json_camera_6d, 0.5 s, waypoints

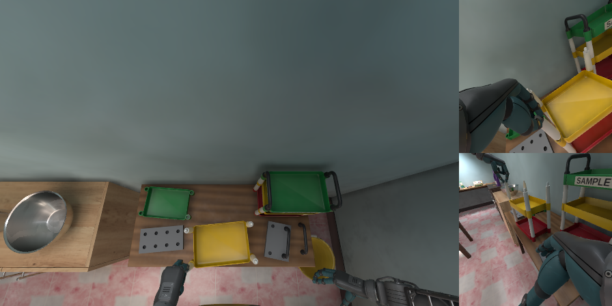R 381 535 719, -36 75 55, -71 -60 36, 96, tips 15 -12 123, 21 106 124, 4 106 125, -13 107 122. L -155 407 641, 6 30 95, 0 95 -30, 0, tips 15 -39 124, 24 -56 126, 6 -53 125, -11 -43 56. Base. Head 0 69. Camera 1079, 0 -36 -93
{"right": {"position": [0.381, 0.535, 0.719], "rotation": [-0.599, 0.263, -0.756, -0.713, -0.604, 0.356], "gripper": 0.096, "thumb": [0.015, -0.012, 0.123], "index": [0.021, 0.106, 0.124], "middle": [0.004, 0.106, 0.125], "ring": [-0.013, 0.107, 0.122]}, "left": {"position": [-0.155, 0.407, 0.641], "rotation": [0.998, -0.018, -0.061, -0.001, 0.953, -0.302], "gripper": 0.000, "thumb": [0.015, -0.039, 0.124], "index": [0.024, -0.056, 0.126], "middle": [0.006, -0.053, 0.125], "ring": [-0.011, -0.043, 0.056]}, "base": [0.000, 0.000, 0.000], "head": [0.001, 1.200]}

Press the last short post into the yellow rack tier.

{"right": {"position": [0.381, 0.535, 0.719], "rotation": [-0.599, 0.263, -0.756, -0.713, -0.604, 0.356], "gripper": 0.096, "thumb": [0.015, -0.012, 0.123], "index": [0.021, 0.106, 0.124], "middle": [0.004, 0.106, 0.125], "ring": [-0.013, 0.107, 0.122]}, "left": {"position": [-0.156, 0.411, 0.652], "rotation": [0.997, -0.021, -0.069, 0.000, 0.957, -0.290], "gripper": 0.000, "thumb": [0.016, -0.049, 0.120], "index": [0.022, -0.047, 0.123], "middle": [0.006, -0.052, 0.124], "ring": [-0.011, -0.043, 0.056]}, "base": [0.000, 0.000, 0.000], "head": [-0.002, 1.200]}
